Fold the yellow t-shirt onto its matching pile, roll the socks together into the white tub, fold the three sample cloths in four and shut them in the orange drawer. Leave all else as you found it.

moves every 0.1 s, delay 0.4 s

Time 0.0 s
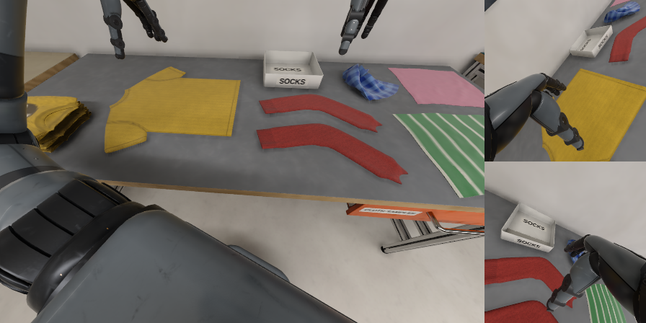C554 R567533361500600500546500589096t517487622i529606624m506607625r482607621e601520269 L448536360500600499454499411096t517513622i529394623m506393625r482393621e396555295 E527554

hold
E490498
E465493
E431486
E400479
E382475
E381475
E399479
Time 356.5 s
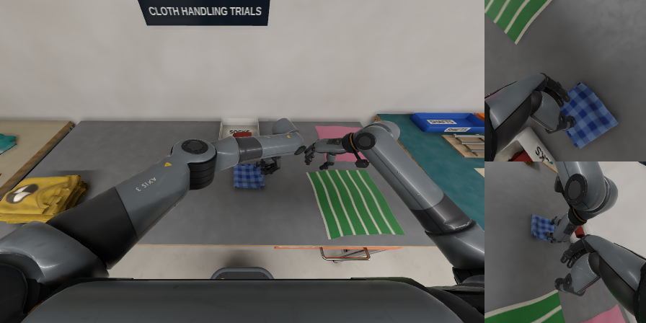C552 R578625344500600500420500560034t517522623i526572625m506572625r485572621e622592247 L527650354429570502430429502030t517477624i526430624m506430624r485430621e480571302 E500552

hold
hold
R501500498500502500500m500499500r500499500 L497494499500497497500t500501500i500499500m500499500r500499500
R501500497500503500500t500501500i500499500 L493487498500495493500
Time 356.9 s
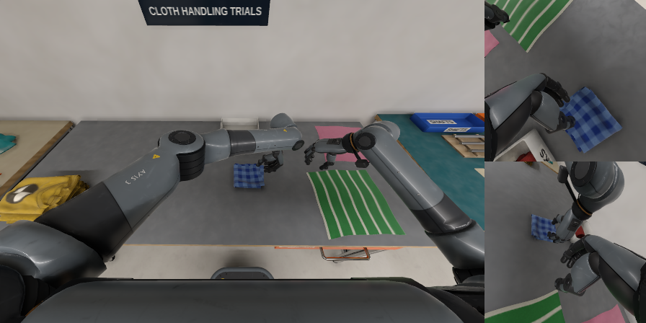C552 R578625344501600500420500560034t517522623i526572625m506572625r485572621e622592247 L530646354435576502424435502030t517477624i526430624m506430624r485430621e474568306 E500552

R501499496500504500500 L490482498501493491500
R501499496500505500500 L488481498501491491500
R502500495500506500500 L487481497500490490500
R504500494500506500500 L486481496501489489500e457494503
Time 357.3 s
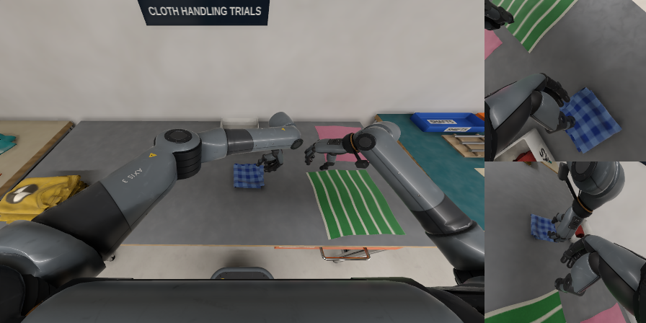C552 R578625343500600500421500561034t517522623i526572625m506571625r485572621e622592246 L529645354438578500422438500031t517477624i526430624m506429625r485430621e472567306 E500552

R504499494500506500500 L483483496502488489500e456496500
R503500494500507500500 L481486495502487489500e456498496
R502500494500508500500 L479488494502486490500
R503499493500508500500 L478489493503485490500
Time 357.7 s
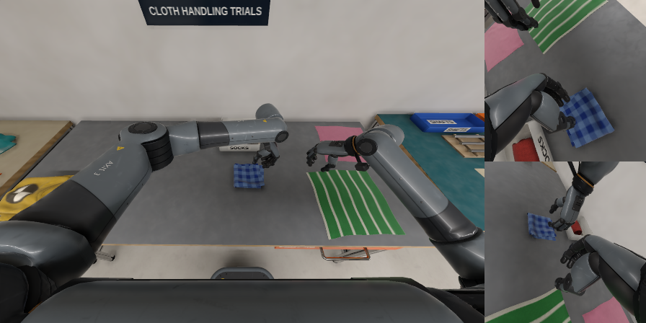C552 R579625341500600500426500567032t517523623i526571624m506571625r485571621e622592243 L525637352450587494414450489032t517478624i526429624m506429625r485429621e455565310 E500552

R504499493500508500500 L477490492503484490500
R504499493500507500500 L475491492504484491500
R503499493500507500500 L474492492504485491500
R503499493500508500500 L474493491505485492500
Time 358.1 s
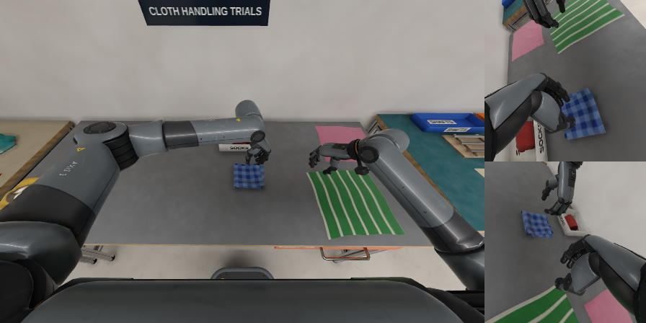C552 R581625339500600500434500575032t517523623i526571624m506571625r485571621e623592238 L517631350467594489412465469032t517478624i526429624m506429625r485429621e436564308 E500552

R503499493500508500500 L473494491505484493500
R504499493500507500500 L473495490505484493500
R504499494500507500500 L473496490505485494500
R503499494500506499500 L475497491505485495500
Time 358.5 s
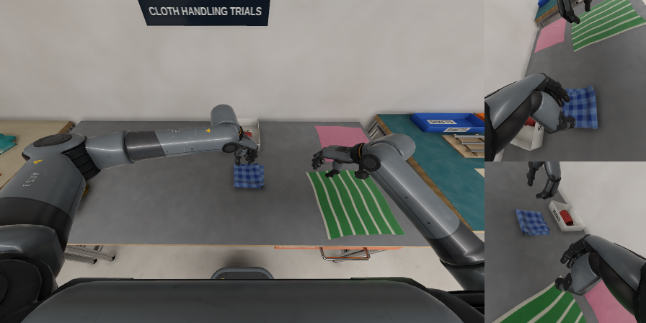C552 R582624336500600500443500582032t517523623i526571624m506571625r485571621e622593233 L507627346483598489418480447032t517478624i526429624m506429625r485429621e417565300 E500552

R502500494500506499500 L476498491504486496500
R502500495500505500500 L477499492503488497500
R503499496499505500500 L480500493503489498500
R502499497499504500500 L484500494503491499500e488496485
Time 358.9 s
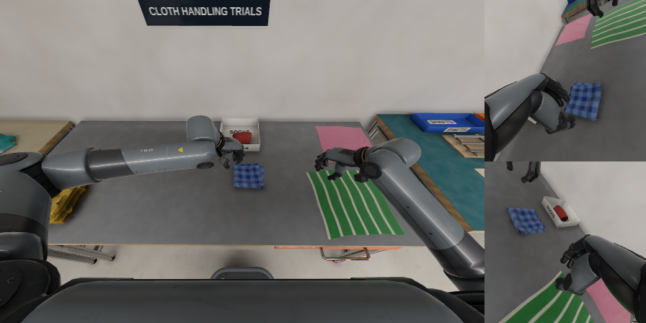C552 R584624333499600500452500588032t517523623i526571624m506571625r485571621e622593229 L496625342495600495431493428032t517478624i526429624m506429625r485429621e402566289 E500552

R501499498500502500500 L490500496502494499500e493496491
L496500499500498500500e498499497
Le500501500
hold
